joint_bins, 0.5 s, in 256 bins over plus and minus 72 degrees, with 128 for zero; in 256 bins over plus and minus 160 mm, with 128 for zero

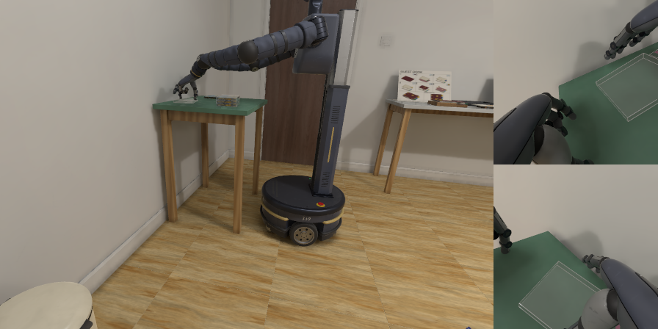R joints 65 7 -53 41 53 -50 15, 754 -43 829, -2 24 -97, 97 23 3, 96, tips 15 -5 124, 24 129 111, 4 133 117, -15 130 111, -34 112 97. L joints 69 27 -79 69 50 -50 54, 708 111 824, 2 -21 -98, -100 0 -2, 44, tips 15 -6 125, 15 -87 126, 6 -44 74, -10 -40 66, -21 -39 60. Torso joints 650. Base. Camera 249 1516 956, 8 -94 -34, -99 -9 4

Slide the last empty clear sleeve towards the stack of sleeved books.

126 126 129 123 129 133 124 255 128 128 128 128 128 128 128 128 128 128 128 128 126 133 123 128 128 128 128 128 128 128 116 128 128 128 128 128 128 128 128 128 128 128 128 128 128 128 128 128 128 128
